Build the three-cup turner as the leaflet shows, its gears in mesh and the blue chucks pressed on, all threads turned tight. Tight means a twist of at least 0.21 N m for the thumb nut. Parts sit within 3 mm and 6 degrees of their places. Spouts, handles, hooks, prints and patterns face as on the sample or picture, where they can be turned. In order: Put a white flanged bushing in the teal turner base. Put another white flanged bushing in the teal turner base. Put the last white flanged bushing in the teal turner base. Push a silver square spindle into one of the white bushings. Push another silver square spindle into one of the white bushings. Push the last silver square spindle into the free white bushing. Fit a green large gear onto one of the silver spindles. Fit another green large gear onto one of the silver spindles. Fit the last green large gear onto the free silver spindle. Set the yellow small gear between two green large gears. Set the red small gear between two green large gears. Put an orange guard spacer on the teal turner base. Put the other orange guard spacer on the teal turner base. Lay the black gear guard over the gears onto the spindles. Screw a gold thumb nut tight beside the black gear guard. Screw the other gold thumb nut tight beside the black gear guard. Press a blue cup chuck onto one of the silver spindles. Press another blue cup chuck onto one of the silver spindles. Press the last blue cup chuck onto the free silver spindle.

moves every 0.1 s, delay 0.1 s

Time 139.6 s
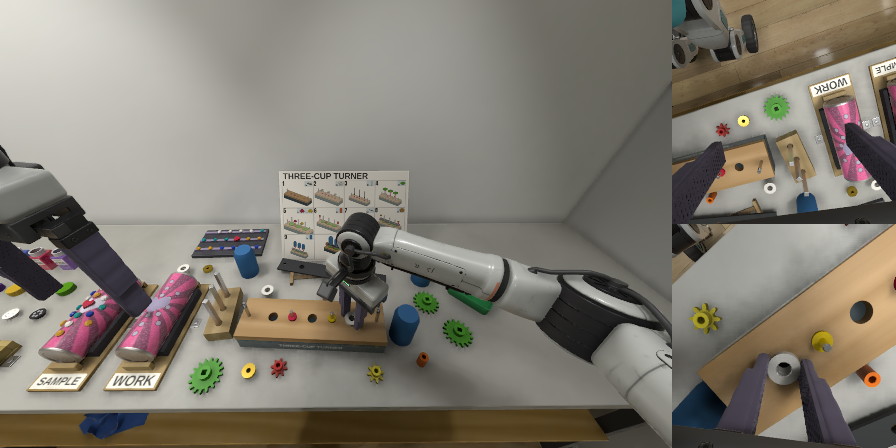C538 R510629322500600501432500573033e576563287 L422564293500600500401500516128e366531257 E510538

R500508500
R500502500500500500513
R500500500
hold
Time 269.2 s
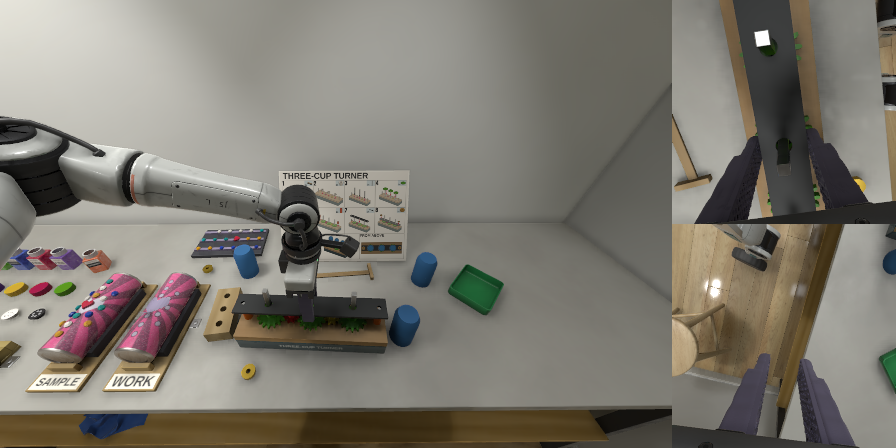C538 R595564264500600500488500599030e636531211 L486617322500600500496500400048e416525306 E510538

hold
hold
L500501500
L500502500
L500504500
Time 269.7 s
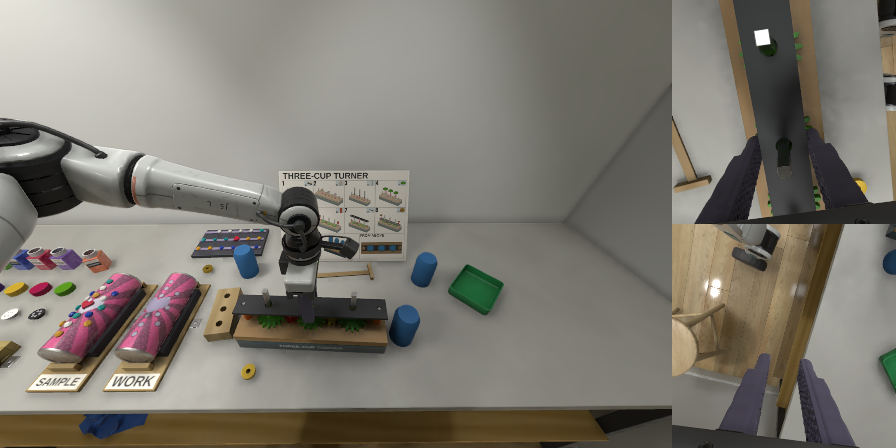C538 R595564264500600500488500599030e636531212 L486618322500600500496500400048e417526307 E510538

L500506500
L500507500
L500507500e503500501
L500505500
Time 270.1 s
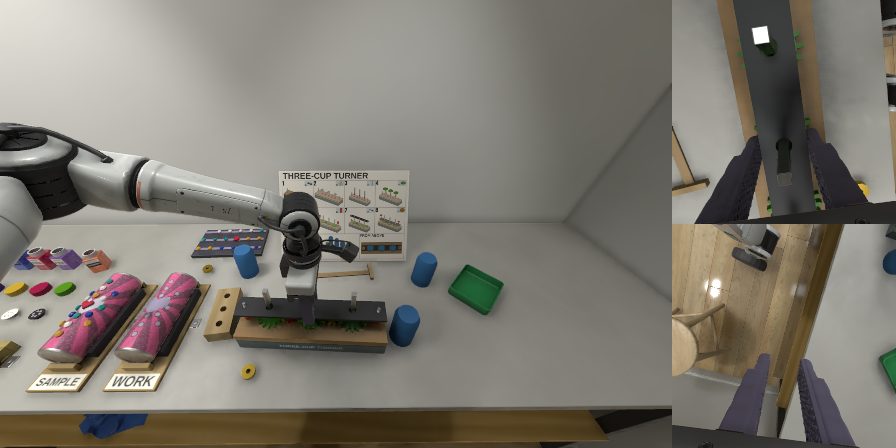C538 R595564264500600500488500599030e636531211 L486620322500600500496500400048e417527307 E510538

L500503500
hold
hold
L500501500
L500500500500500500511
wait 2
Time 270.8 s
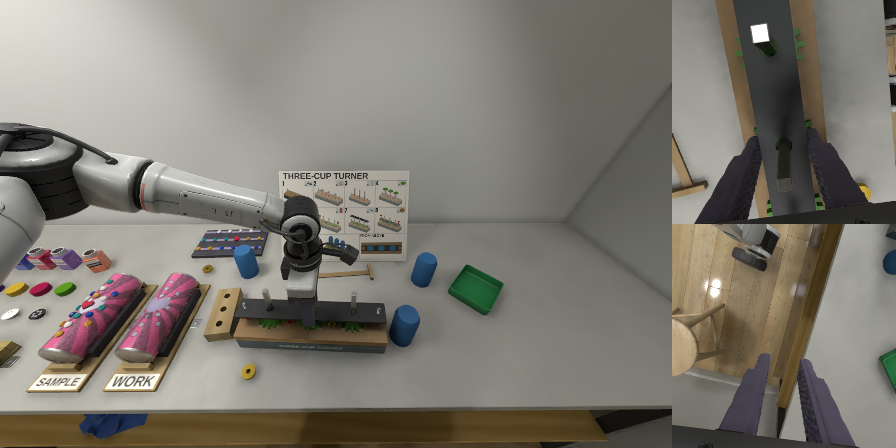C538 R595564264500600500488500599030e636531211 L486622322500600500496500400048e418527307 E510538

hold
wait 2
L500499500
L500493500
L500484500
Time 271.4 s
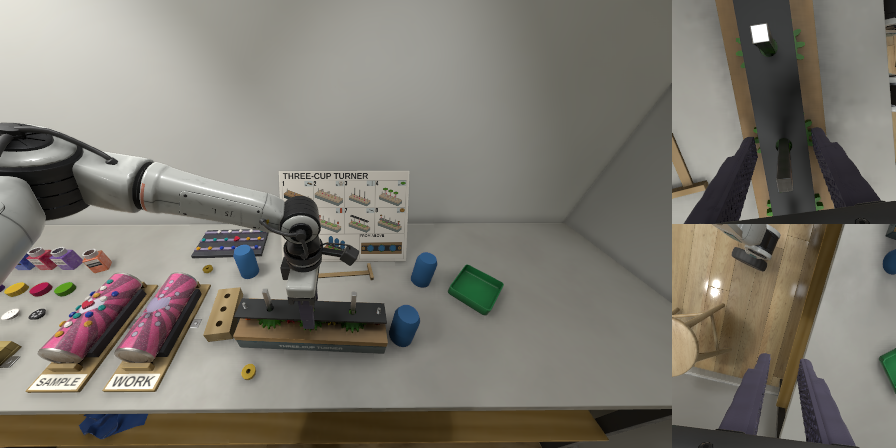C538 R595564264500600500488500599030e636531211 L486622322500600500496500400059e418527307 E510538

L500471500
L500460499
L497455498500498500500
L492456494500495500485
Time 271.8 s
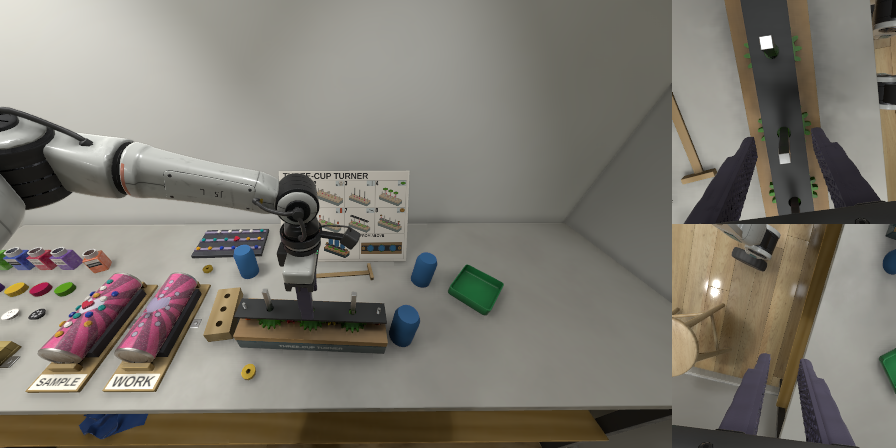C538 R595564264500600500488500599030e636531211 L486609322500600500496500400059e416521305 E510538

L481468486500487500500e479482485
L470483479499480500500e470487481
L465495475499477500500
L464502474500477500500
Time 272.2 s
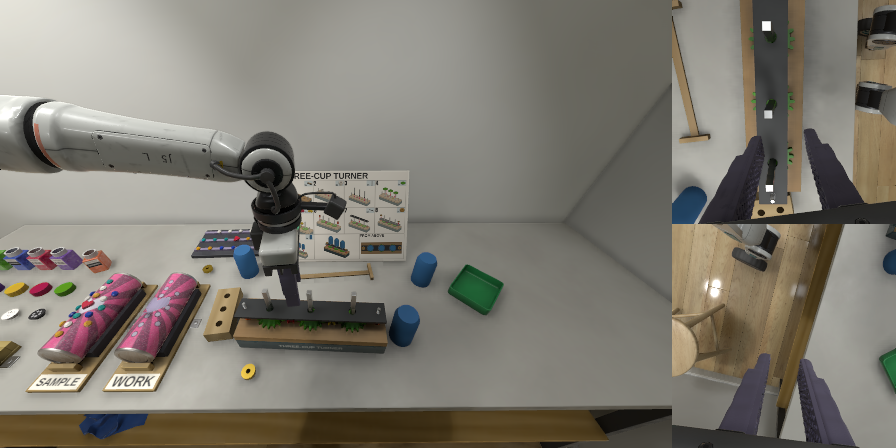C538 R595564264500600500488500599030e636531212 L478595317501600500515500401044e406514298 E510538

L467511477500478501500
L472519480499479501500
L477529484499481501500
L482538487500483500500
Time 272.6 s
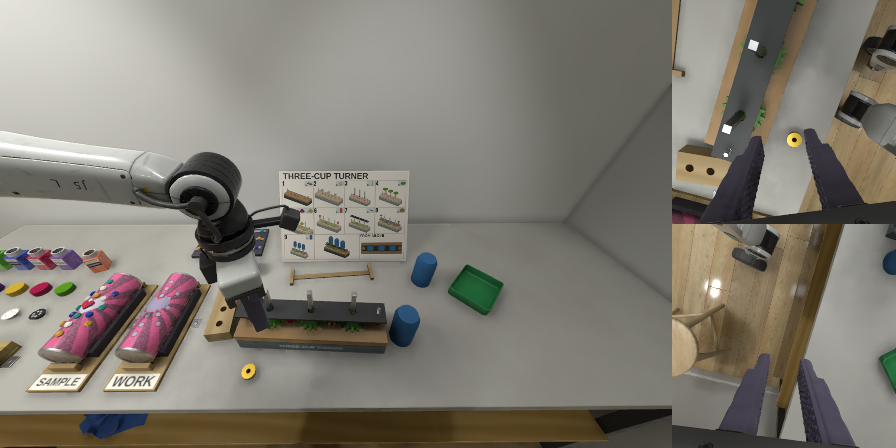C538 R595564264500600500488500599030e636531212 L463599306501600500548500412044e391516290 E510538

L485544489500484500500e490518497
L487546491500485500500
L488545492500486500500e494528500
L489541492500488500500e493528499
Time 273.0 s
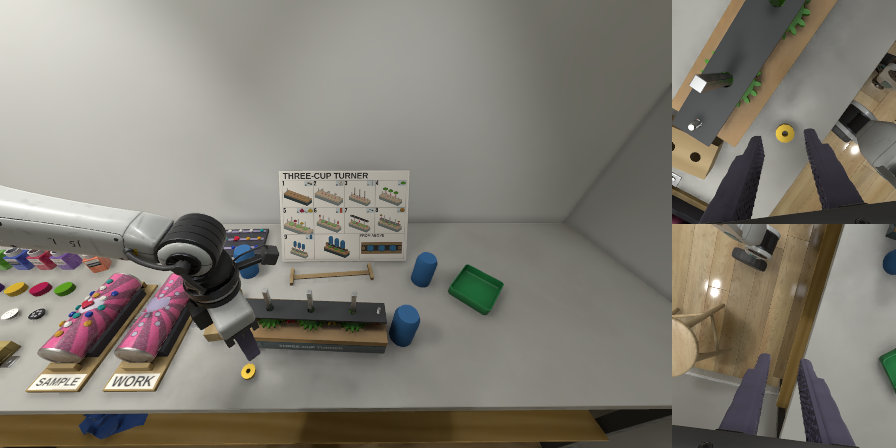C538 R595564264500600500488500599030e636531212 L456618301500600500568500427044e387525288 E510538

L492530494500491500500e496520499
L495519497500494500500e498514499
L498509499e499508499
L499502500e500504499
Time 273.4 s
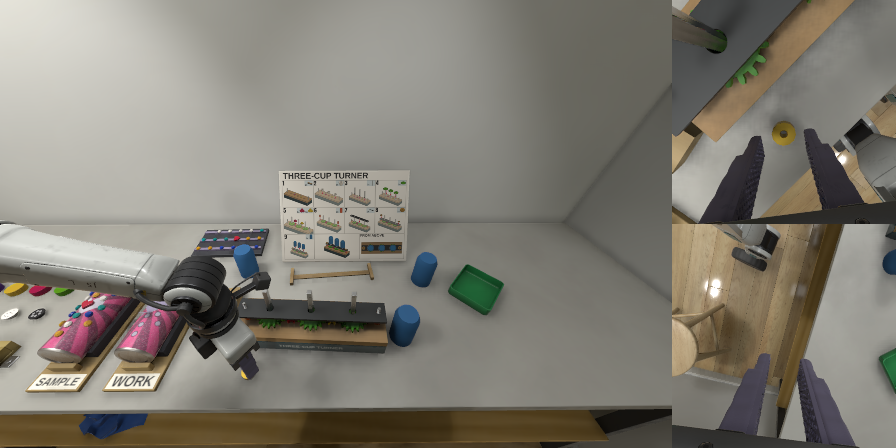C538 R595564264500600500488500599030e636531212 L452632298500600500578500438044e384534288 E510538

hold
hold
L500506500
L500513499
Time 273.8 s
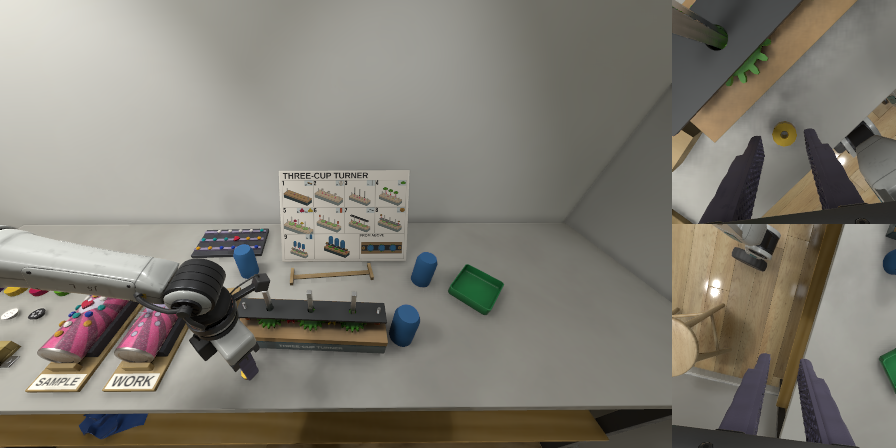C538 R595564264500600500488500599030e636531212 L452633298500600500578500438044e384535287 E510538

L499518499
L499520499
L500515500e501512502
Re501502501 L500508500e499511499
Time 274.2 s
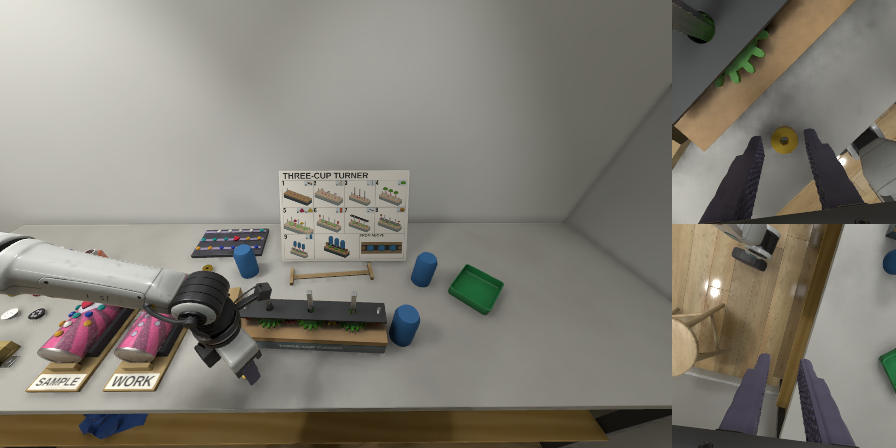C538 R595564264500600500488500599030e636531212 L452640298500600500578500438044e385539289 E510538

L500503500
hold
hold
L500500500500500500460
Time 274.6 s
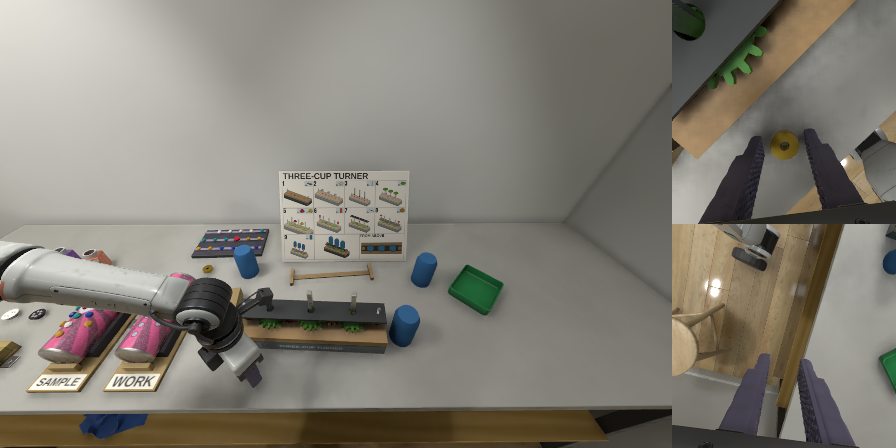C538 R595564264500600500488500599030e636531212 L452642298500600500578500438044e385542289 E510538

L500500500500499500460
L500500500500499500460
hold
L500500500500500500465
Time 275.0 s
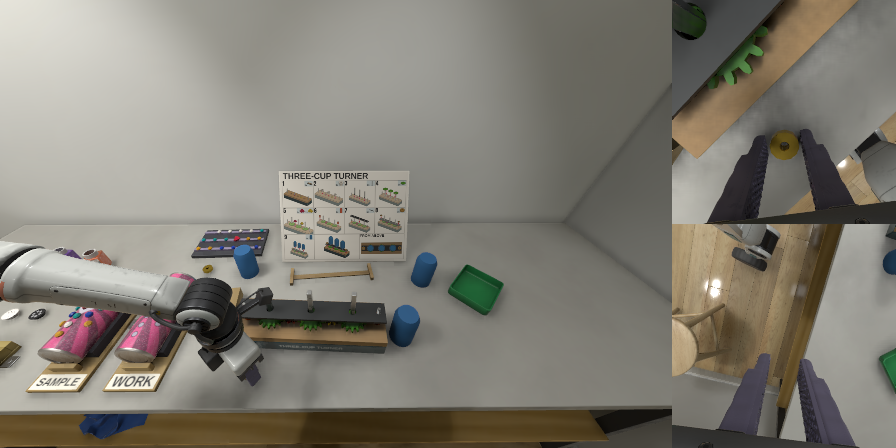C538 R595564264500600500488500599030e636531212 L452642298500600500579500439029e385542288 E510538

hold
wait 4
L504492499500498500500
L511485497500495500500
L526481494500489500500
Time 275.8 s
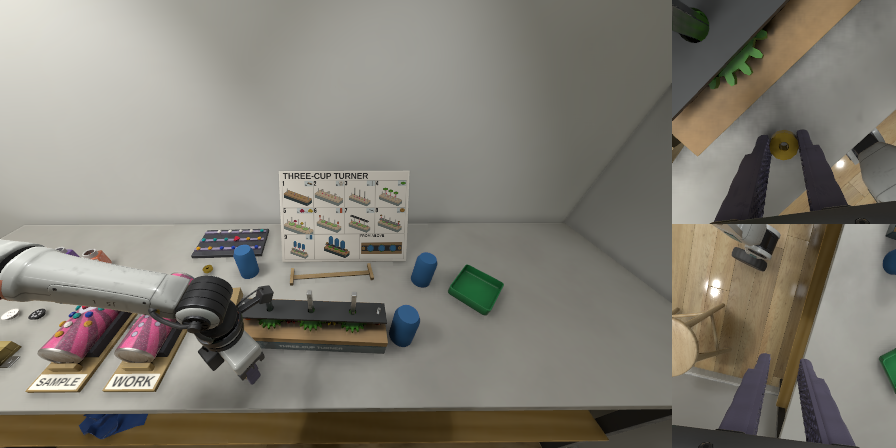C538 R595564264500600500488500599030e636531212 L453640298500600500580500441029e385542289 E510538

L540481491500483500500
L545481490500481501500e540497531
L545481492500481500500e543495528
L545480497500480499500e543494522
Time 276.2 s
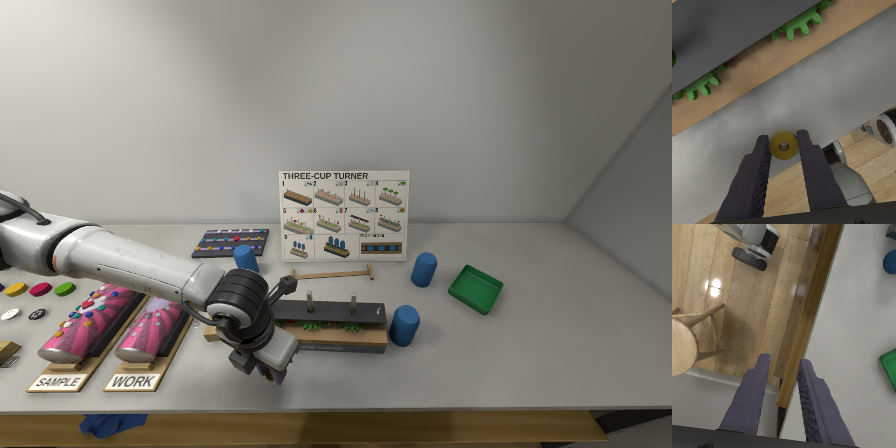C538 R595564264500600500488500599030e636531212 L470632294499600500593501462029e397540299 E510538

L545480502500479499500
L544480506500480500500
L544479510500480500500
L543479516500480499500
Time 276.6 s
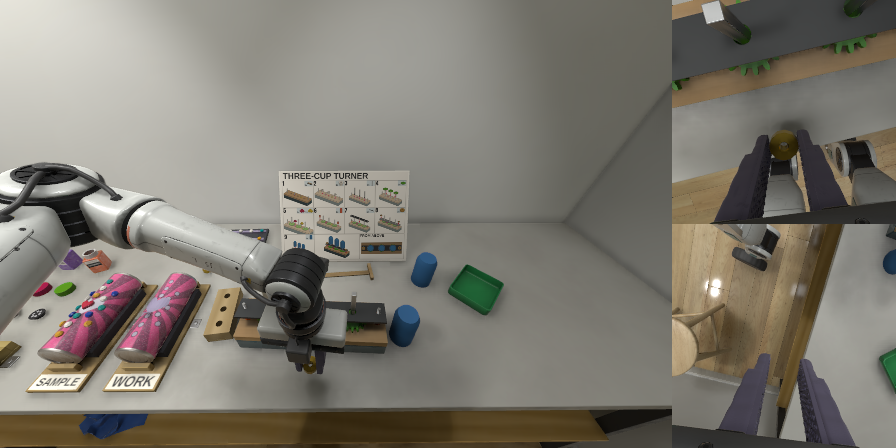C538 R595564264500600500488500599030e636531212 L490623295499600500600501493029e417538308 E510538

L540480520500481499500
L538480524501481499500
L536481527501480499500
L533482528500481499500
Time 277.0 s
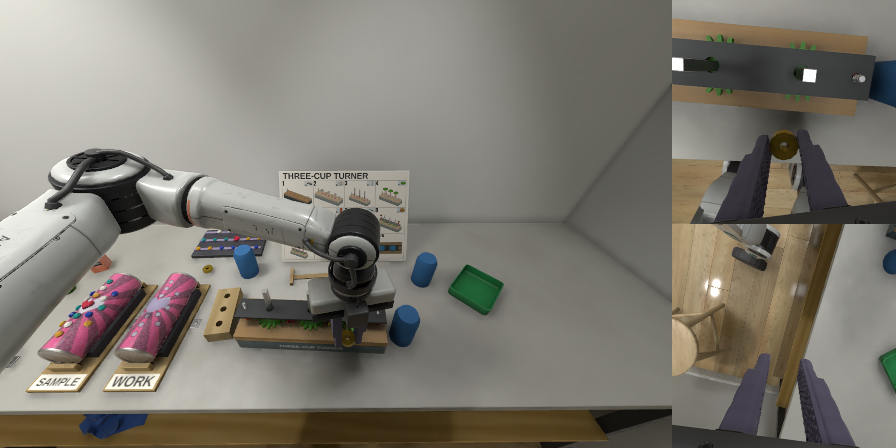C538 R595564264500600500488500599030e636531212 L508614305500600500597500523029e433535311 E510538

L530484528500483500500
L522488521501487500500
L513492513501492499500
L506496506
